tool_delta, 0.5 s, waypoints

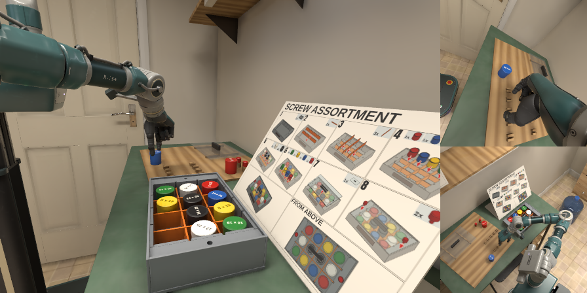R -202 179 655, -2 100 -1, 3 2 100, 29, tips 15 16 125, 15 78 126, 7 43 74, -10 40 66, -22 40 59. Base. Camera 1162, 1 25 97, 100 -3 0

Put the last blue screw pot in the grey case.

R545612509500499490501t501500500i500500500m500500499r500500500l500500500 B500500500
